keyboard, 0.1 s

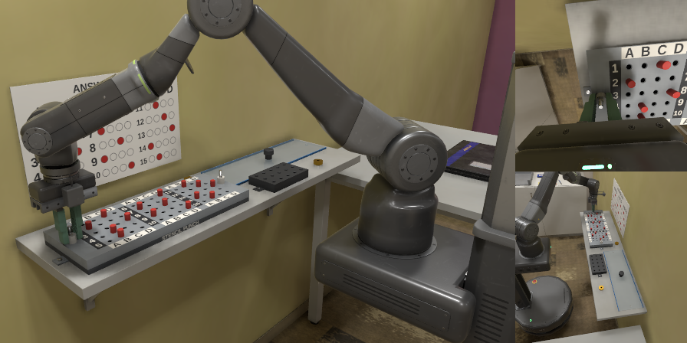R -365 449 812, 0 100 0, 65 0 76, 17. Base. Camera 498, 0 36 93, 100 -1 0

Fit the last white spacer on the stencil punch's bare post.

> z15
